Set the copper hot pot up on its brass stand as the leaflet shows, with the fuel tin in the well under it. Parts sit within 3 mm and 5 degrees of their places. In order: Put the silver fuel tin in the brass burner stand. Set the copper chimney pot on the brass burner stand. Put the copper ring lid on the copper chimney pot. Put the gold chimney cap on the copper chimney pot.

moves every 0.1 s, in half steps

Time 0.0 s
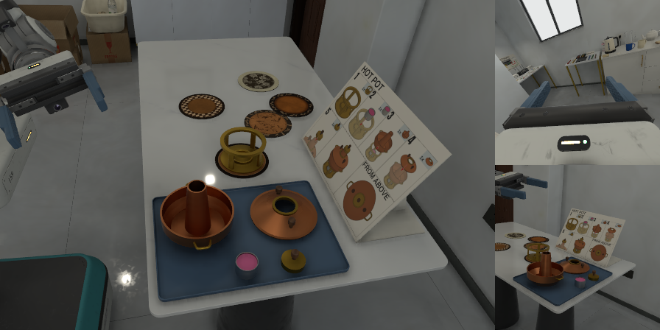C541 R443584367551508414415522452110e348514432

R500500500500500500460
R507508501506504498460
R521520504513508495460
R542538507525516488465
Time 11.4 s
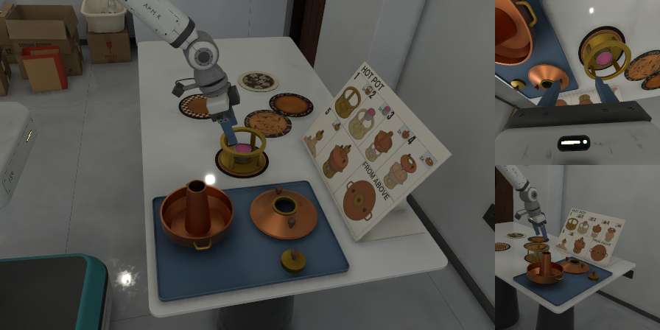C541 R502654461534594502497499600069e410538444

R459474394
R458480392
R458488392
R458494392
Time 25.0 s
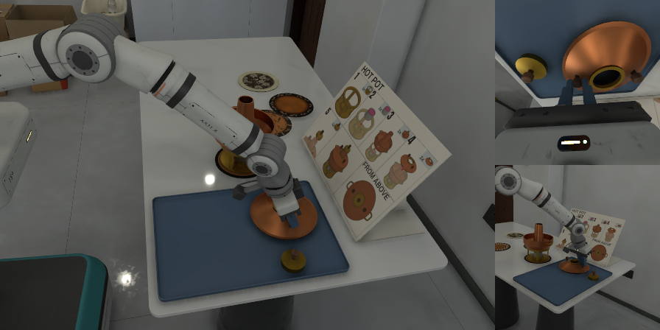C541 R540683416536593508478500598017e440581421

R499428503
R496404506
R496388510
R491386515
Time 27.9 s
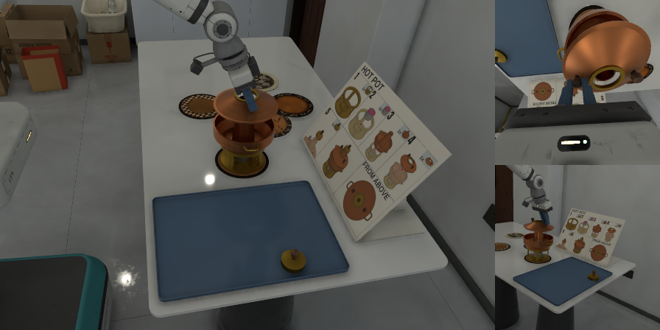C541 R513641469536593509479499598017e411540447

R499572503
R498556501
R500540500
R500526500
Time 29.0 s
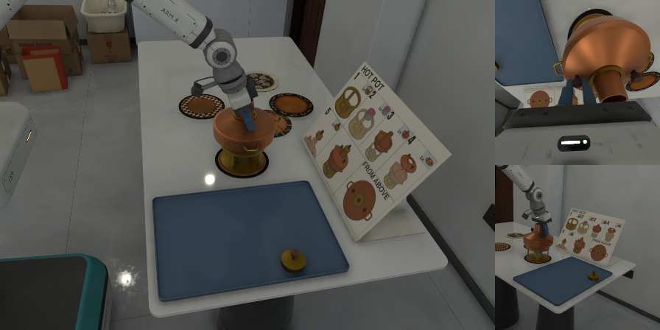C541 R513654469536593509478499598017e417546448

R500500500500502500508
hold
hold
hold
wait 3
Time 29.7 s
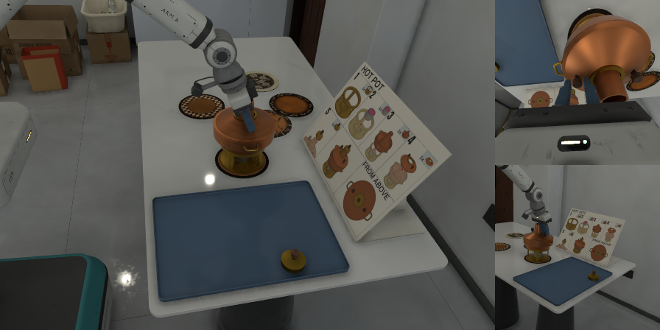C541 R513654469536593508479499598025e417546448

R500482500
R499466498
R504454488
R508460471500502500509
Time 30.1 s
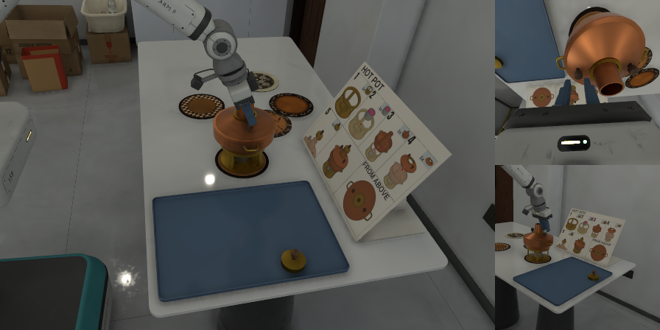C541 R513647468536593508479499598025e415543447

R520472442500504500500
R528488420500504500500
R536506399500504500500
R540520391500506500500
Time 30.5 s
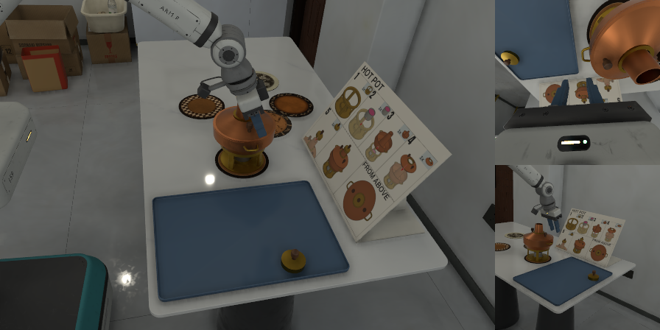C541 R519646451536593507482499598034e417544440

R541528388500506500500
R540534391500506500500
R538540392499506498500
R537544394497506499500
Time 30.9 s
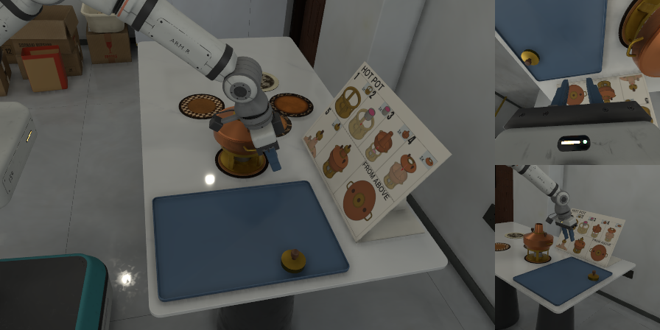C541 R527653429537593506486499599034e424551430

R537546394498506501500
R538548396500506500500
R536554397499506498500
R533558402499506498500
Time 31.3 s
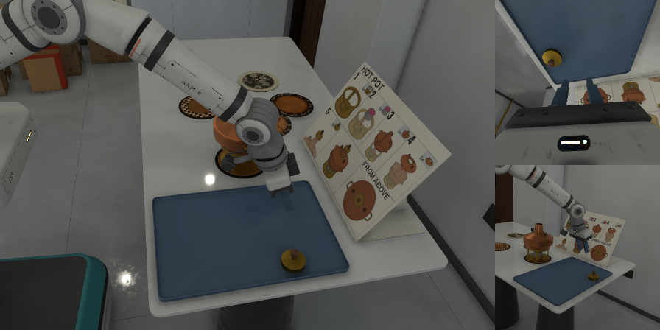C541 R535663408537593504490499600034e431563420

R532562409499506498500
R530564419500506500500
R520556442
R511544468499504498500
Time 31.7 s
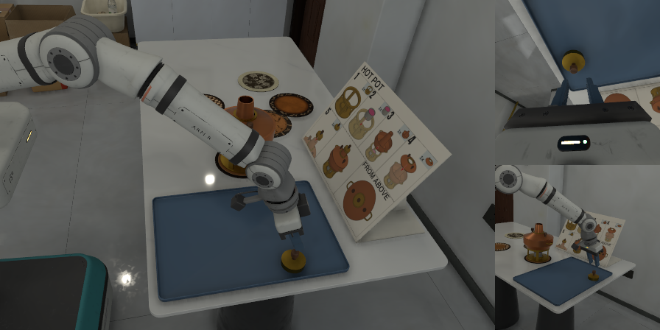C541 R540675395536593503493499600034e437578411

R505522487
hold
R500500500
hold
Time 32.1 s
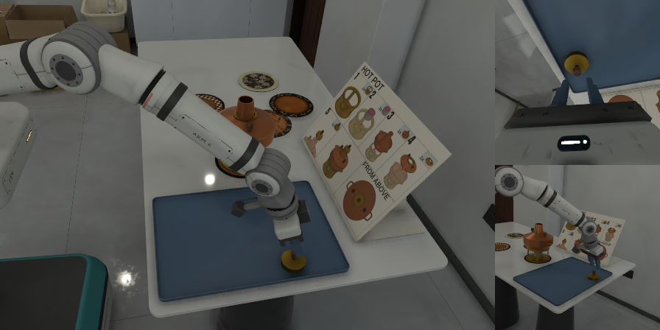C541 R540678393537593502495500600034e438581410

hold
R500508500
R500520500498500501500
R498534501
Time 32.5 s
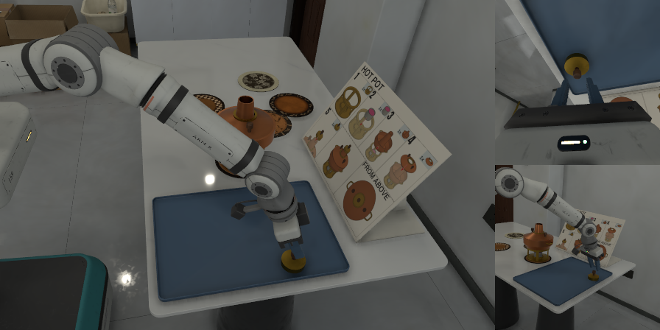C541 R540680393537593502495500600034e438582410

R498540501
R498536501
R502524499
R500512500
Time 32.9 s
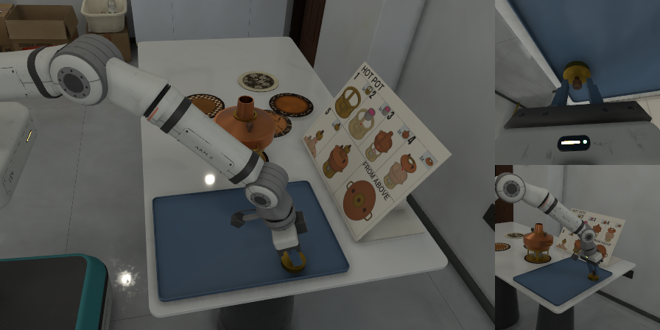C541 R540687393537593502495500600034e439586410

hold
hold
R500498500500500500466
hold
hold
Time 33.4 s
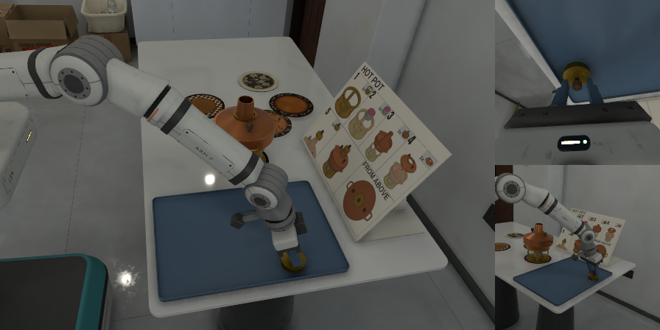C541 R540687393537593502495500600031e439586410

hold
hold
hold
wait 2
R500482500
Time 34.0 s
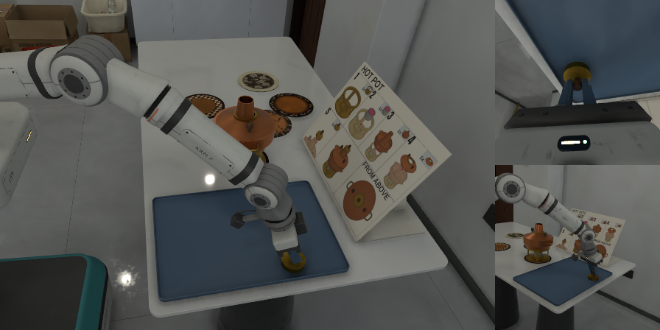C541 R540687393537593502495500600017e439586410

R498462501
R496434510
R490418523
R486408545
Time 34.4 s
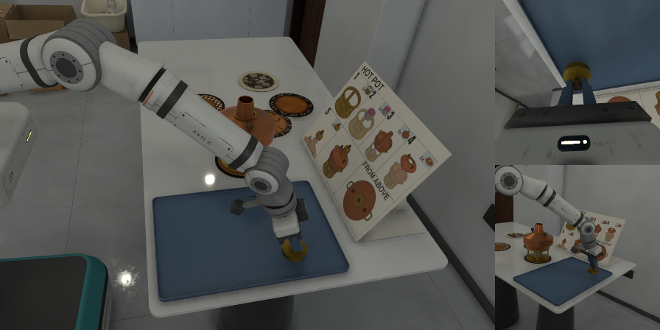C541 R539676395537593502495500600017e437578412

R479412560501500502500
R475418575
R472426580
R471432587
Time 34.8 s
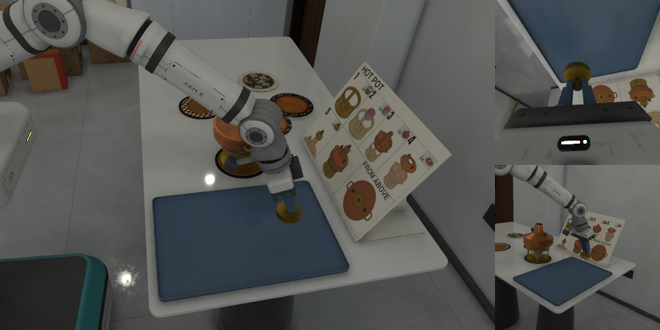C541 R535661407537593502495500600017e431563420

R470436590
R469442593501500502500
R468444595
R467450598
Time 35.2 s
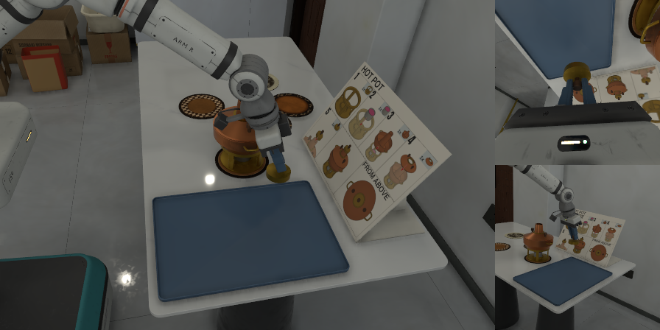C541 R529649425536593502495500600017e423551429

R467452598
R465454601501498502500
R465456601
R466460602
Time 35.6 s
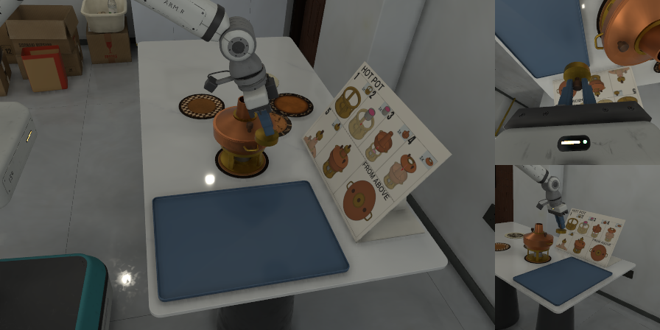C541 R521638448536593502494500600017e416544439

R466462602
R464466603501500502500
R464470603
R468480595
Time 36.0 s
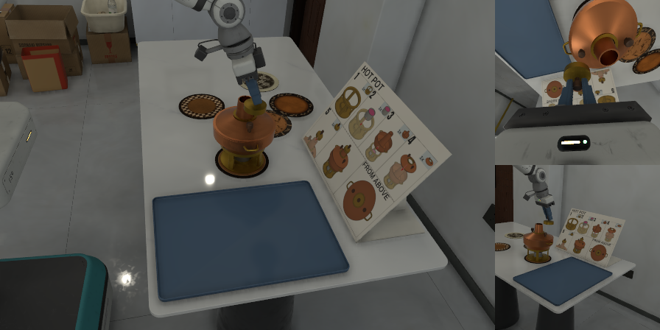C541 R515632466535594502494500600017e410539448

R470488586
R478498563
R488506539
R495508515
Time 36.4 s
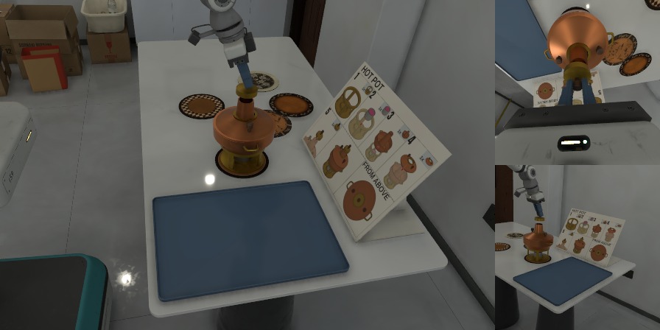C541 R510630482535594502494500600017e408539453

R498504505
hold
hold
hold
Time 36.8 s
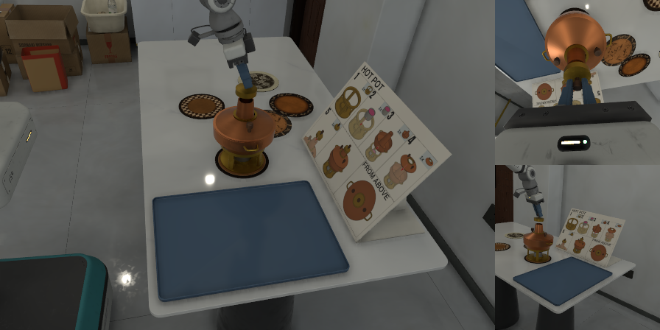C541 R510631483535594502494500600017e408539454

R501512497
R502524499499502498500
R500530500
R498524501
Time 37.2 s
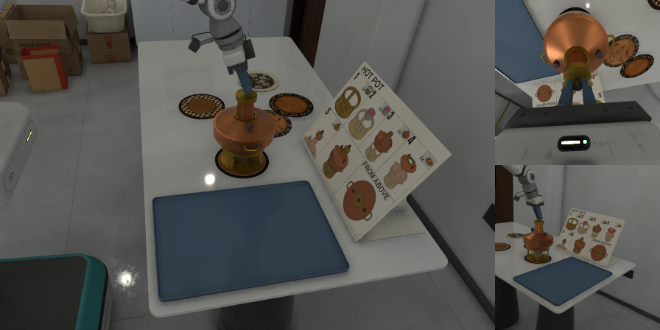C541 R510635483536593502495500600017e409540454

R497520499
R500518500
R502512499
R500504500
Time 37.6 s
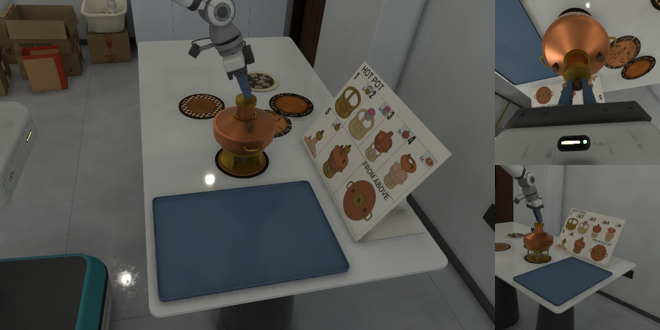C541 R510638483536593502495500600017e410541455

hold
hold
R500502500498500501516
hold
hold
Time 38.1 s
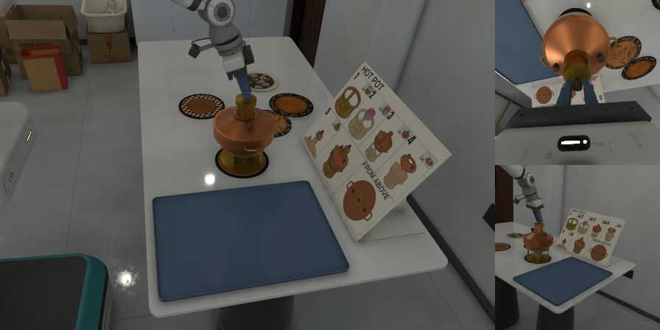C541 R510639483536593501495501600026e410541455

R500498500
hold
hold
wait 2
R497480499502500499540
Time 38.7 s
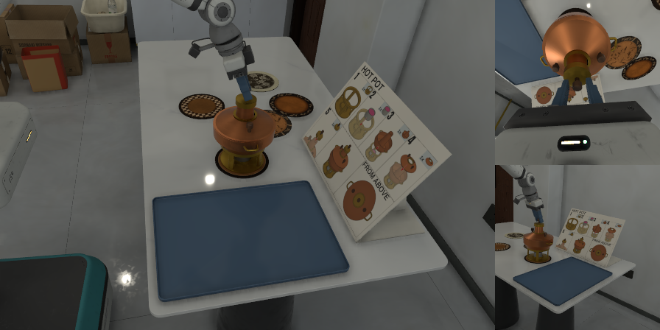C541 R510638483536593501495501600033e410541455

R496460500502500499540
R482434499500500500540
R465422499500500500540
R439420499500500500540
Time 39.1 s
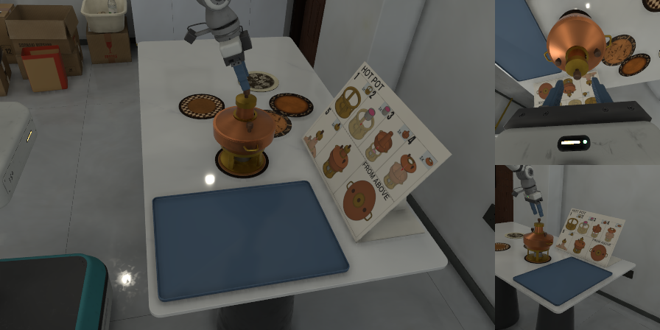C541 R507627483536593501495500600060e404536453

R423432497500500500540
R430452498500500500540
R450470499498500501533
R476488499499500503500
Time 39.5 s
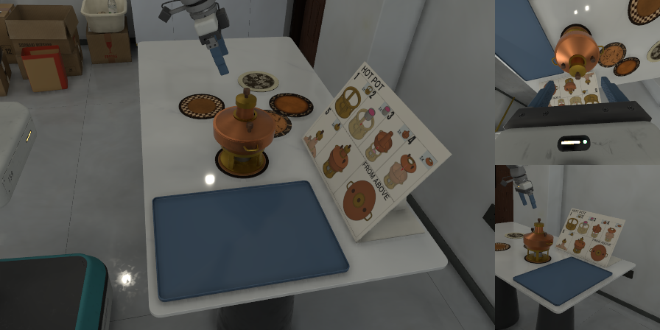C541 R493616482536593501495501600096e391527450

R491496499
hold
hold
hold
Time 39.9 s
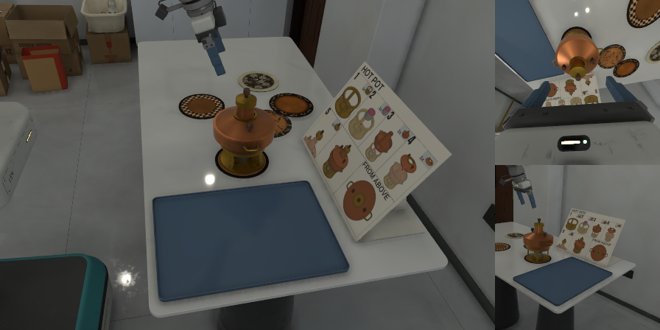C541 R492616482536593501495501600110e391527450

hold
hold
hold
hold
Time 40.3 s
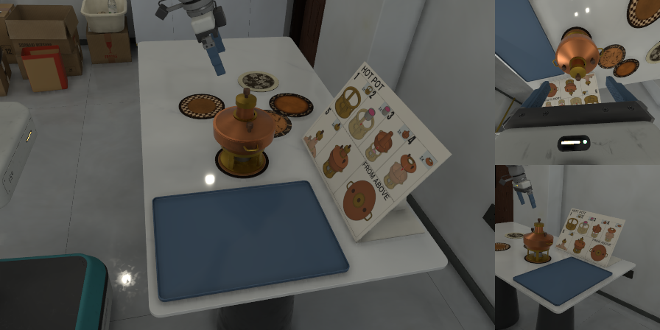C541 R492616482535593501495501600110e391527450

hold
hold
hold
hold
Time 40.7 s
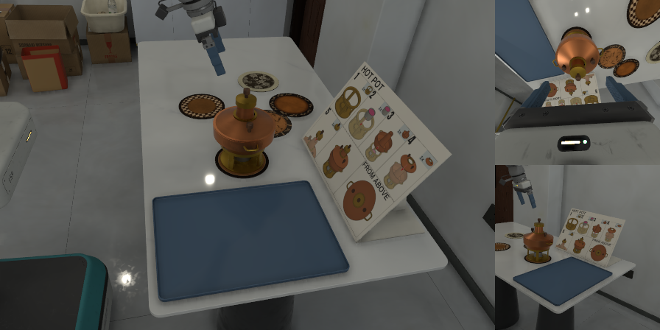C541 R492616482535593501495501600110e391527450

done
